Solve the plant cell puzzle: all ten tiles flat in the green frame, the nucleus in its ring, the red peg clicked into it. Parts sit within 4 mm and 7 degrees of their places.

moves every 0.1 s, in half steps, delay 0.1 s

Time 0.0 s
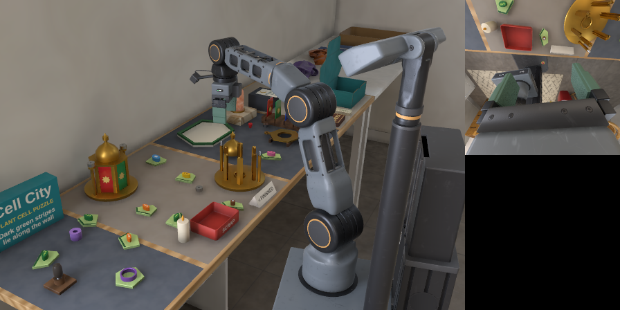C527 R496645600500600500527500596094e549611535

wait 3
R500502500e501490498
Re503482497
Re503476497
Re503474497
Re503472497
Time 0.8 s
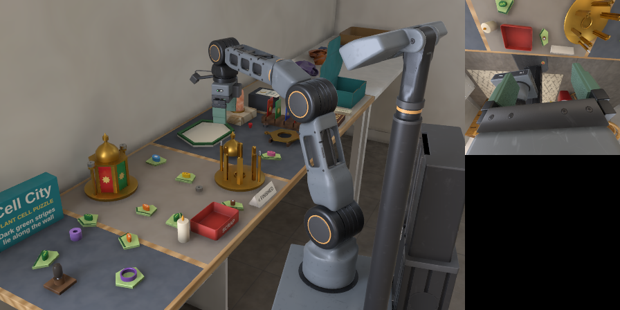C527 R496646600500600500527500596094e549608534

Re503468497
Re503464497
Re501460498
Re501460498
Re500460500
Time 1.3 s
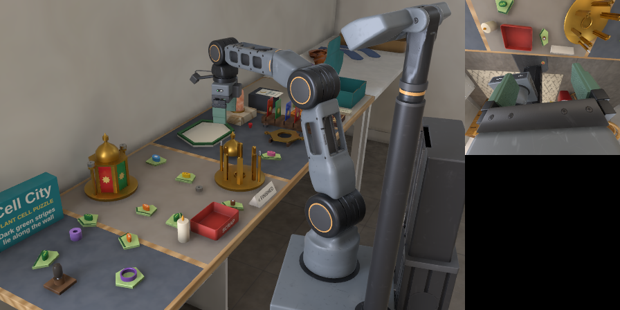C527 R496645600500600500527500596094e550599534

Re500460500
Re499460502
Re499460502
Re497460503
Re497460503
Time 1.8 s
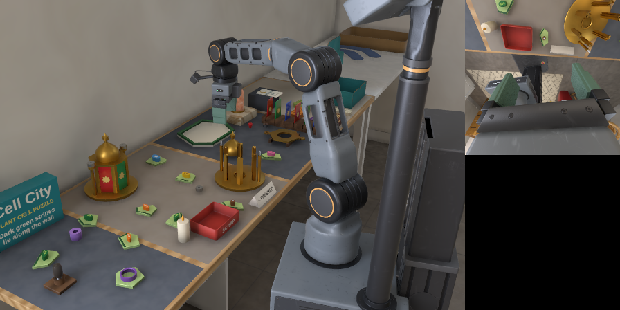C527 R496646600500600500527500596094e550588534

Re496460505
Re495460506
Re495460506
Re495462506
Re493462508
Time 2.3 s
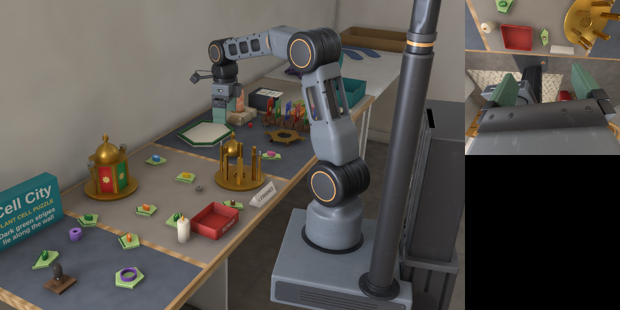C527 R496646600500600500527500596094e549578535

Re493462508
R499498502e493468508
Re495476506
Re496484505
Re499486502
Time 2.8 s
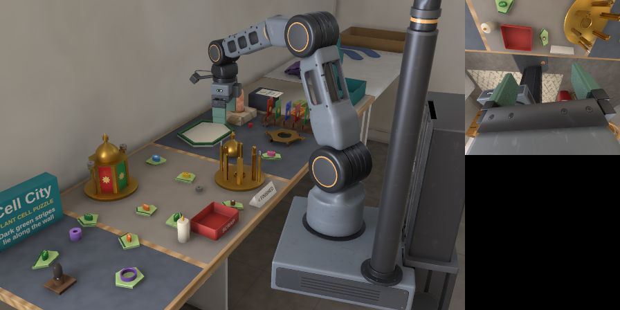C527 R496646600500600500527500596094e547569537

hold
hold
hold
hold
B502500502
B510500512
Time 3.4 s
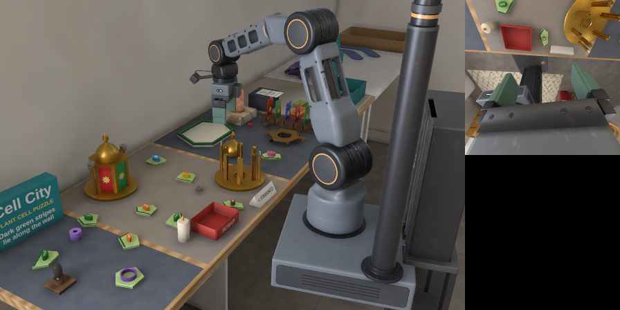C527 R496646600500600500527500596094e547567538

B522501527
R496500499 B534501544
R494500498 B544502556
B552503565
B557504571
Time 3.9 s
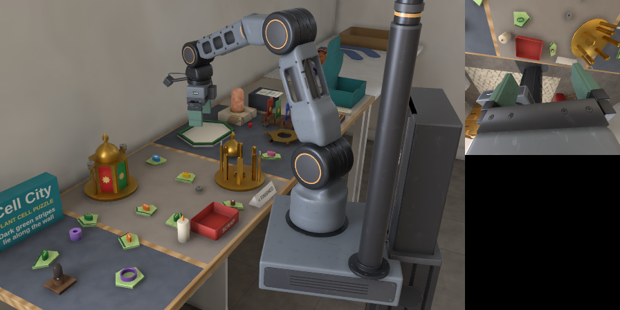C527 R474645592500600500516500599094e531567536

B559504571
R498500499 B557504569
B553503563
B545503554
B535502541
